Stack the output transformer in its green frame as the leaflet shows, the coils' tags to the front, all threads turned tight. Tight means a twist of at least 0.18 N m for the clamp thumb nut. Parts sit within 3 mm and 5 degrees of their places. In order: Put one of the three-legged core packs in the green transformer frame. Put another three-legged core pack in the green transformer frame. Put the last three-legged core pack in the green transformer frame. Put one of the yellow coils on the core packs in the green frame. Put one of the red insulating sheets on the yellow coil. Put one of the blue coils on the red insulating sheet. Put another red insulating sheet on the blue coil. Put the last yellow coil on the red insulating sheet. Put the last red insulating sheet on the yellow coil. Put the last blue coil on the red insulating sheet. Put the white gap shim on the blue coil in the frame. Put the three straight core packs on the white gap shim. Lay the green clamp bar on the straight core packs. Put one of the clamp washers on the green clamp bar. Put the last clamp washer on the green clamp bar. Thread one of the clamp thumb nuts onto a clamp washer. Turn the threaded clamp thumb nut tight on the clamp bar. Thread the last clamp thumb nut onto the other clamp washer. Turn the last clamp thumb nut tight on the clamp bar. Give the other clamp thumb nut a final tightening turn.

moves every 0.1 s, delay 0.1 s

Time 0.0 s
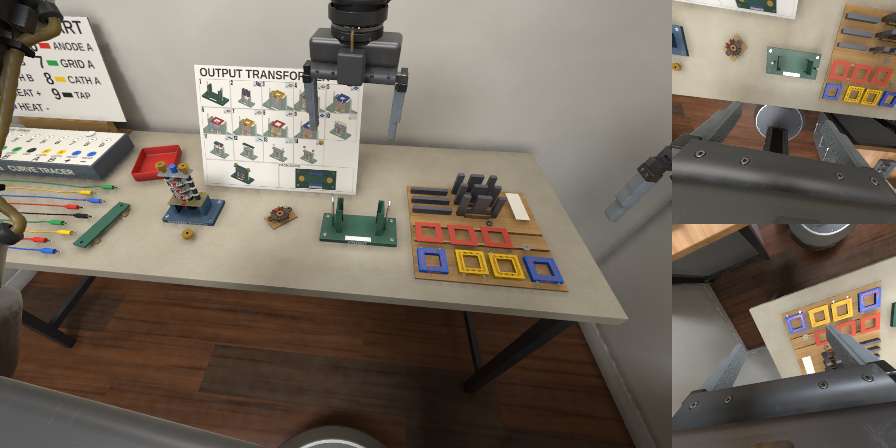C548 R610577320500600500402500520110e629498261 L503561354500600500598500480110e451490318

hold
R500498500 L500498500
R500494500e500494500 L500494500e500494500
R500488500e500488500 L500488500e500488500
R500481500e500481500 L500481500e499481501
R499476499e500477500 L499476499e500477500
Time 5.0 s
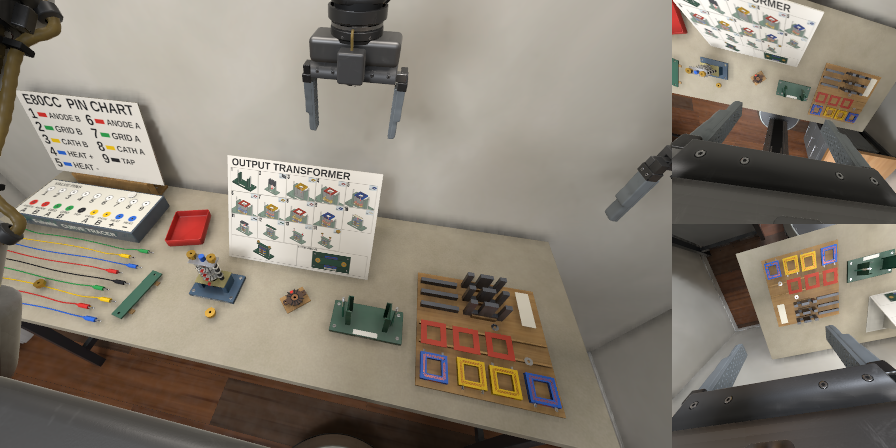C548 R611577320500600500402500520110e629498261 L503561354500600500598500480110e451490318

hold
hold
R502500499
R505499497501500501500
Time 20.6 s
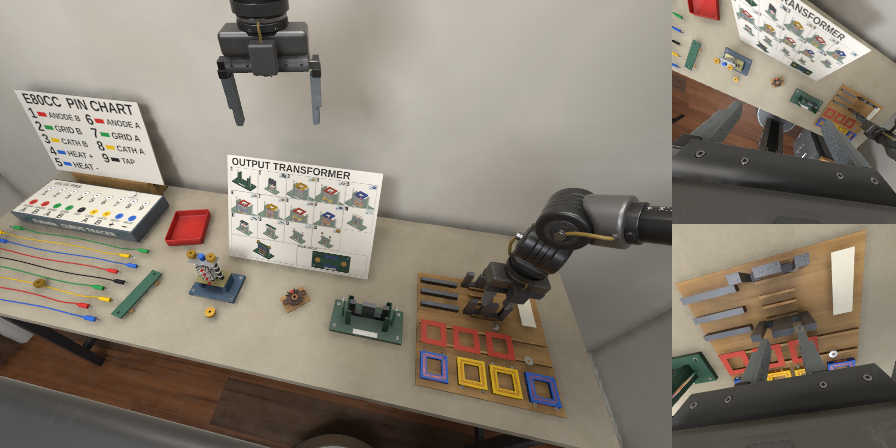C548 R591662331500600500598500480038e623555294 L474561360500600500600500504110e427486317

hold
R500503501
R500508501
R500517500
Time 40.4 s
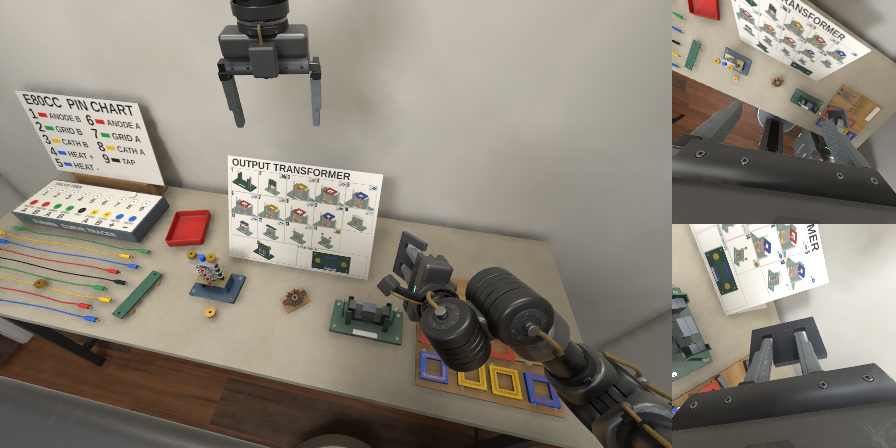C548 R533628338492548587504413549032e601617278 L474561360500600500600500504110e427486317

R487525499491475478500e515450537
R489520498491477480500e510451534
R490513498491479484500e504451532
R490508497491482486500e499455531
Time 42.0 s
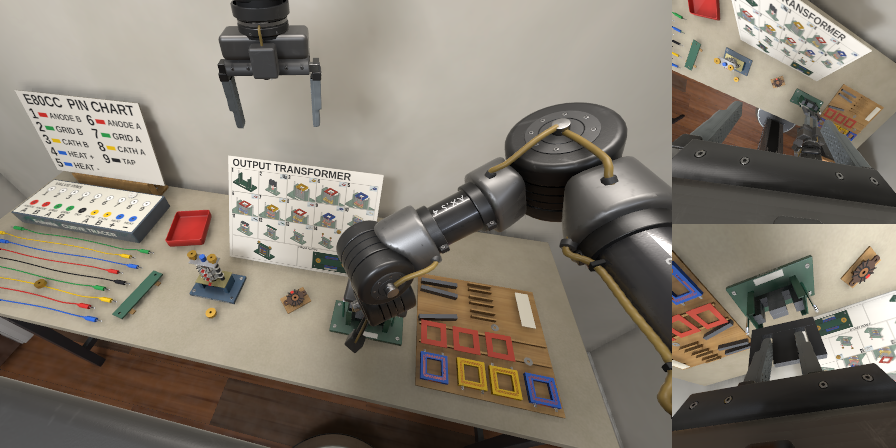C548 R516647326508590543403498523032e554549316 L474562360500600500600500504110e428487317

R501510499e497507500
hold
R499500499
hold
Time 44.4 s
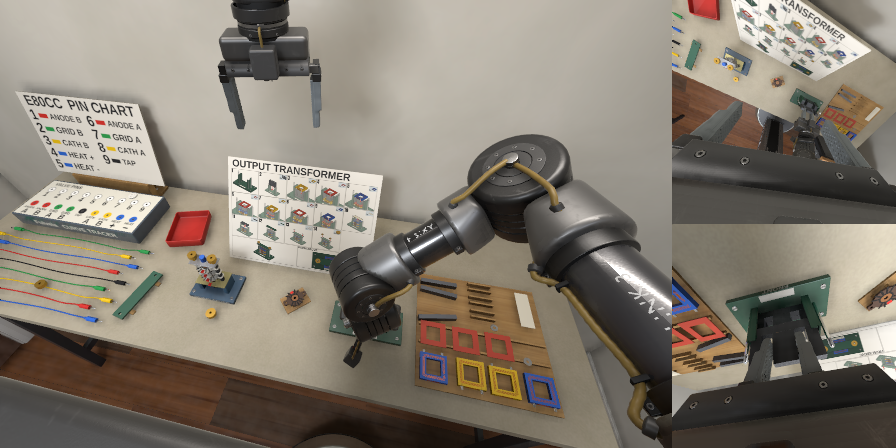C548 R516662325509590542402499521032e552561316 L474562360500600500600500504110e427487317

R500521500
R500517500e505520498
R501513500e507519498
R501511500500500500510e508518498
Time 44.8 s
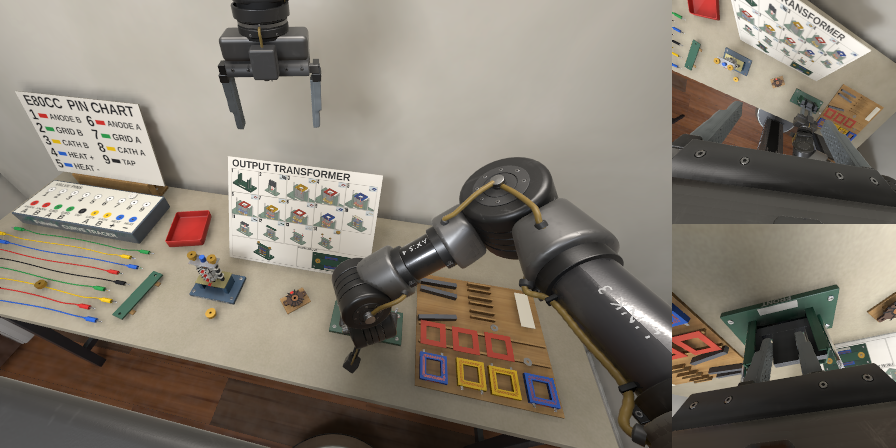C548 R516670326509590542402500521032e554569315 L474562360500600500600500504110e427487317

R500506500500500500506e504511498
hold
hold
hold
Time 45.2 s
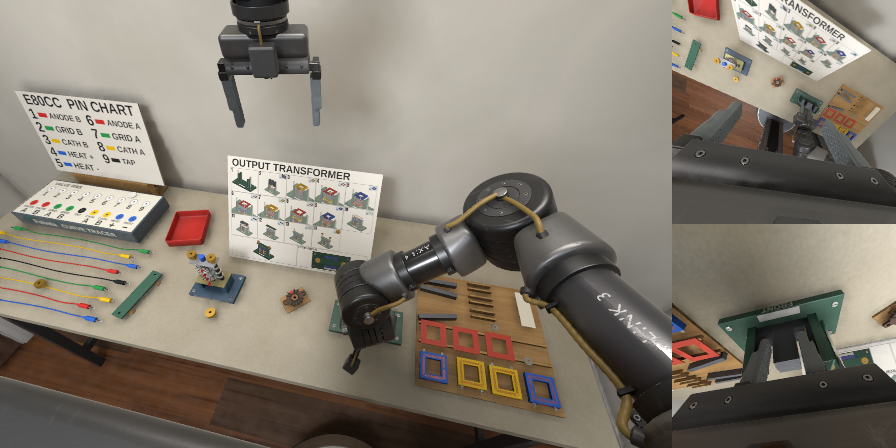C548 R516672326509590542402500521038e555571315 L474562360500600500600500504110e427486317

hold
R501500500
hold
hold
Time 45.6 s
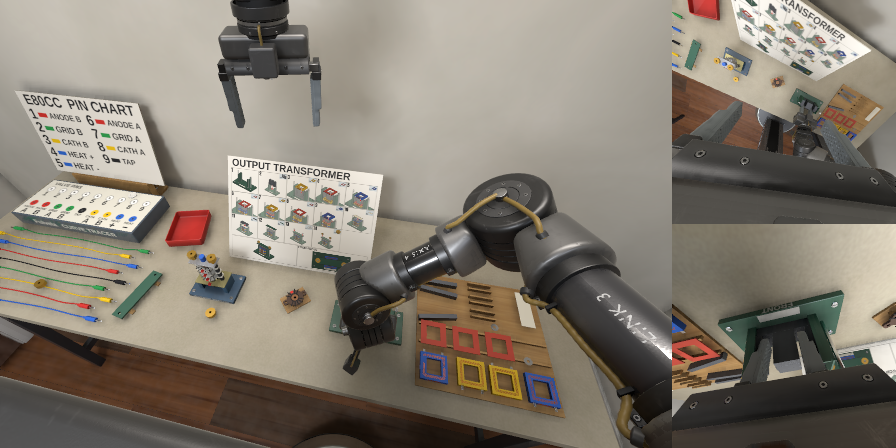C548 R516672326509590542402500521038e555571315 L474562360500600500600500504110e427486317

R500500500
hold
hold
R500501500
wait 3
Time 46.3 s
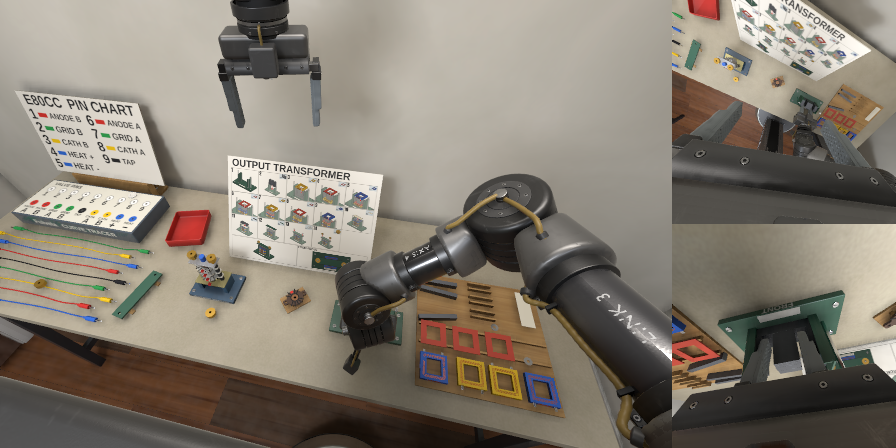C548 R516672326509590542402500521038e555572315 L474562360500600500600500504110e427486317

R500485500
R500471500
R501459500500501500500
R505457498500503500528
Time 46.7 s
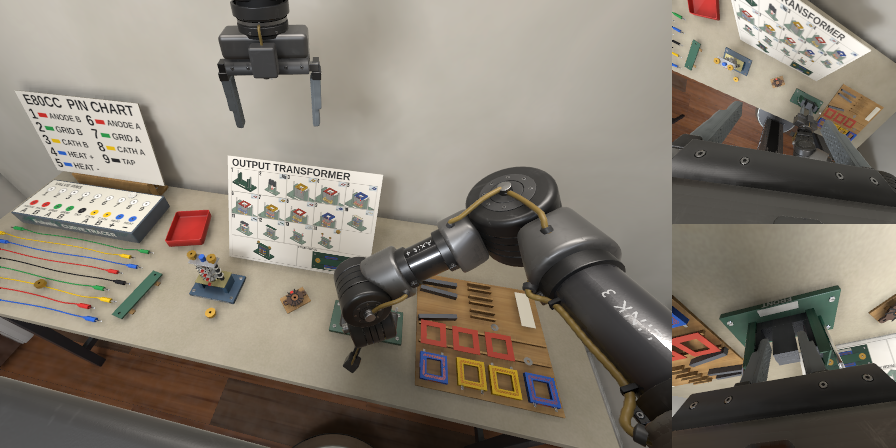C548 R516665326508590542402499521038e555565316 L474562360500600500600500504110e427486317

R517461494498509501500e504457503
R530469488495517501500e508457503
R542480483493524502500e514461501
R547491479492528503500e525476500
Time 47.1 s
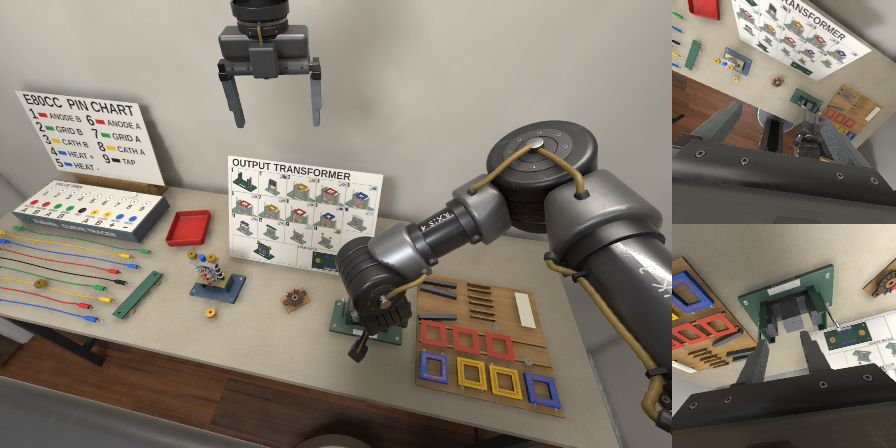C548 R523652323513592537406499535059e559549317 L474562360500600500600500504110e427486317

R551501478492529504500e537491499
R551507478493529505500
R550513478493529505500
R549517478494530506500
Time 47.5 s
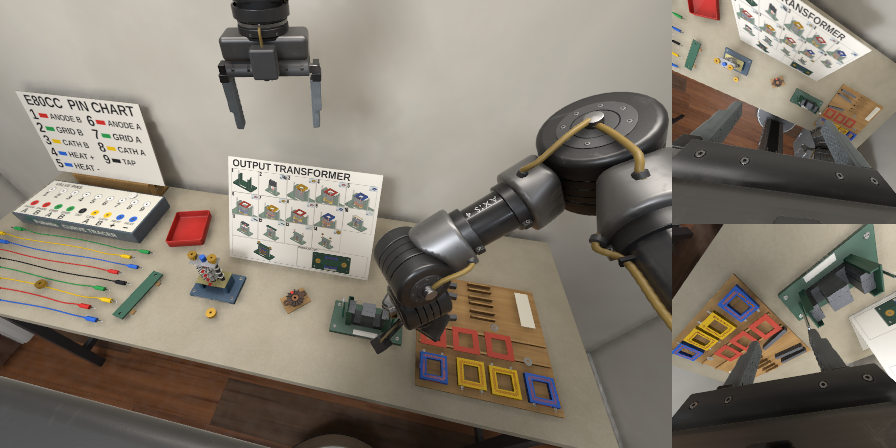C548 R542652315519596522426499567066e575548316 L474562360500600500600500504110e427487317

R549521478494530507500e565523485
R549523479495529507500e569525479 Le501501499
R548525479496529507500e568525473
R548524479497529508500e570526463
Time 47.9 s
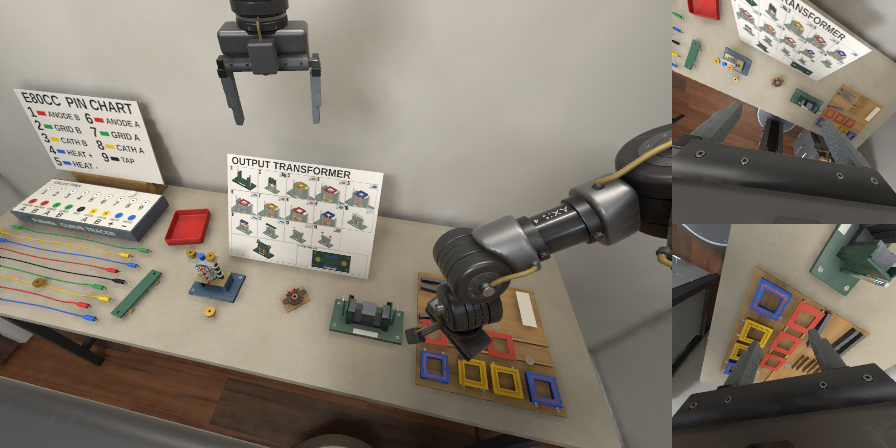C548 R561658306516598508458500591066e600555308 L474560360500600500600500504110e427485316

R548526478498529508500e572530454
R547524480499529508500
R546523481500528508500
R543521482500527508500
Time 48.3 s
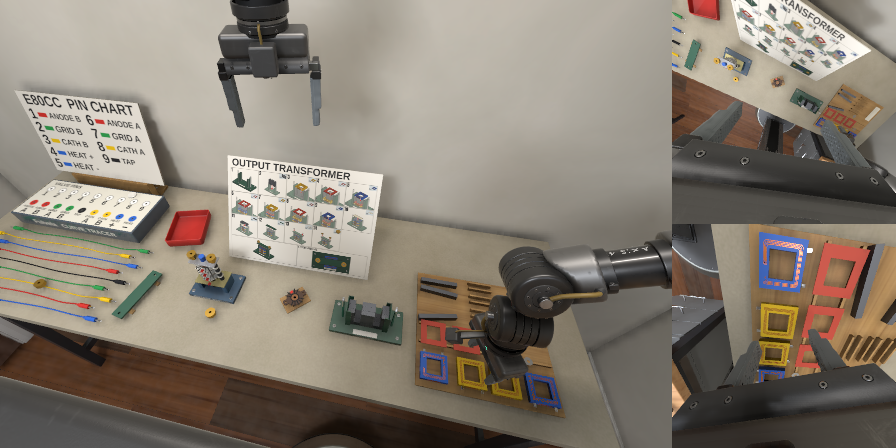C548 R579669298507600501496500600066e626566290 L474561360500600500600500504110e427486317

R532517487500520506500
R520513492500513504500
R508508497
hold
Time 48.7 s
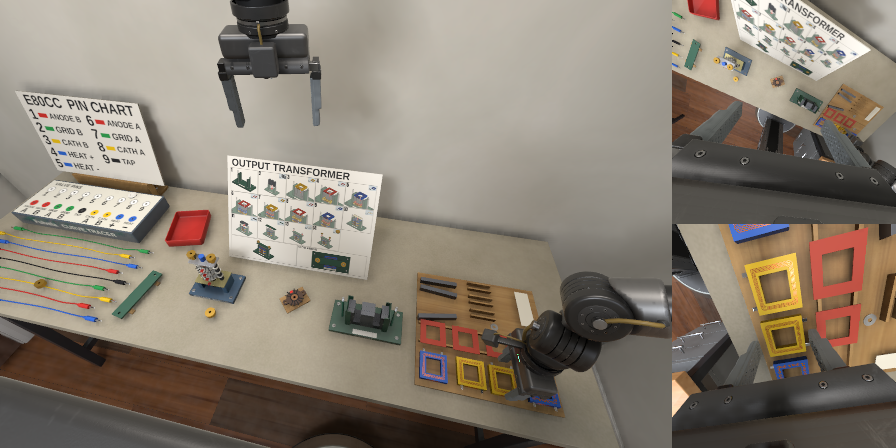C548 R590676294500600500520501598066e636569277 L474561360500600500600500504110e426486317

hold
hold
hold
R500503500
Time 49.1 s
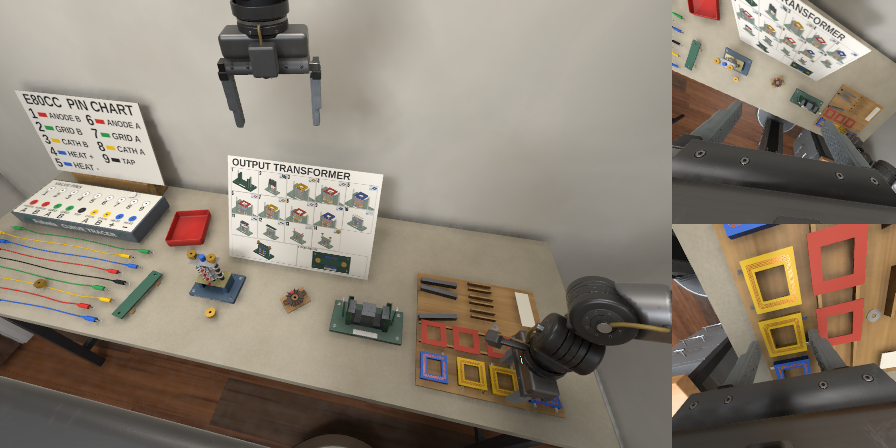C548 R591676294500600500521500598066e637569277 L474561360500600500600500504110e427486317

R500507500
R499512500
R500514500
R500510500
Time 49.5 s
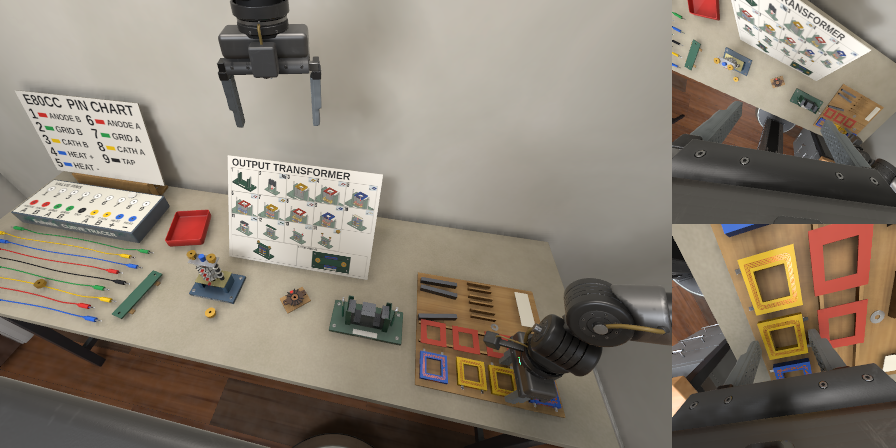C548 R590679294500600500521500598066e636571277 L474561360500600500600500504110e427486317

hold
hold
R500500500501500500482
hold
